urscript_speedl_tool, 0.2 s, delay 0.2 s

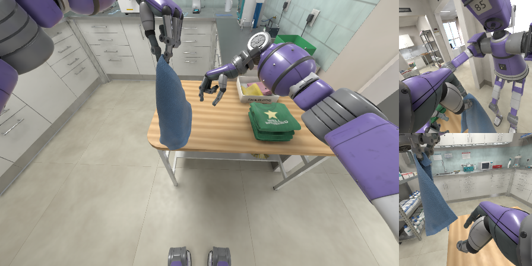R 33 308 399, -30 79 -53, -89 -3 46, 21, tips 15 22 125, 15 72 126, 7 43 74, -10 40 66. L -83 134 327, -3 93 -38, -86 17 49, 0, tips 18 -39 123, 16 -55 124, 6 -45 63, -10 -43 56. Base. Head 0 52. Camera 1310, 0 78 62, 100 0 0

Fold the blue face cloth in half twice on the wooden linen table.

speedl(in_tool([0.001, 0.049, -0.008, 0.10, 0.02, -0.06]), a=5) # right
rq_move(200) # right
set_thumb([0.000, 0.000, 0.000]) # right
set_index([0.000, 0.000, 0.000]) # right
set_middle([0.000, 0.000, 0.000]) # right
set_ring([0.000, 0.000, 0.000]) # right
speedl(in_tool([0.000, 0.000, 0.000, 0.00, 0.00, 0.00]), a=5) # left
rq_move(255) # left
set_thumb([0.000, 0.000, 0.000]) # left
set_index([0.000, 0.000, 0.000]) # left
set_middle([0.000, 0.000, 0.000]) # left
set_ring([0.000, 0.000, 0.000]) # left
set_base([0.000, 0.000, 0.00])
set_head([0.00, 0.00])
